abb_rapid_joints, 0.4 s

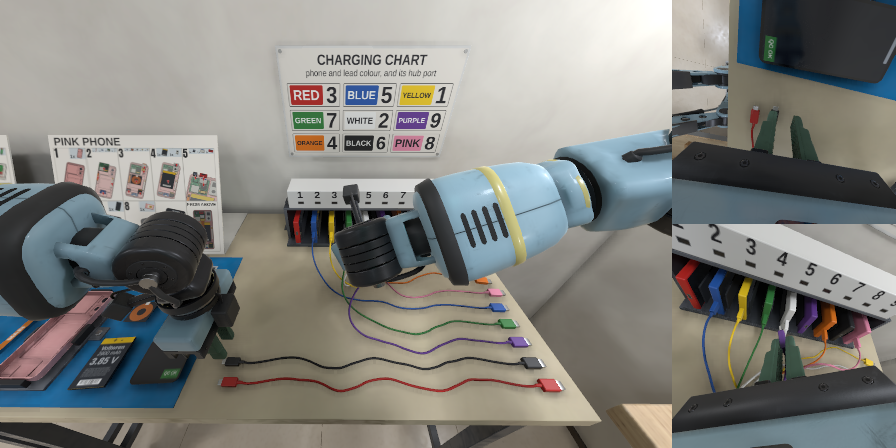R joints 143 16 -116 112 -131 80 -100, 587 -63 107, 80 -11 -59, 22 -86 46, 7. L joints 142 47 -114 129 -82 75 -13, 394 190 41, -2 0 -100, 100 -1 -2, 21. Torso joints 361. Base. Head 0 37. Camera 217 0 426, 80 0 -61, 0 -100 0
T_ROB_R: MoveAbsJ [142.7,16.2,-116.2,112.2,-131.1,79.6,-100.4], vmax, fine, tool0;
T_ROB_R: g_MoveTo 6.7;
T_ROB_L: MoveAbsJ [142.3,46.7,-113.6,128.8,-81.6,75.3,-12.8], vmax, fine, tool0;
T_ROB_L: g_MoveTo 20.7;
Set_torso [361.1];
Set_base [0.0,0.0,0.0];
Set_head [0.0,37.3];

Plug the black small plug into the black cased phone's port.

T_ROB_R: MoveAbsJ [140.2,23.1,-111.8,108.9,-125.1,74.7,-97.3], vmax, fine, tool0;
T_ROB_R: g_MoveTo 0.0;
T_ROB_L: MoveAbsJ [142.3,47.6,-113.9,132.0,-83.2,75.1,-8.9], vmax, fine, tool0;
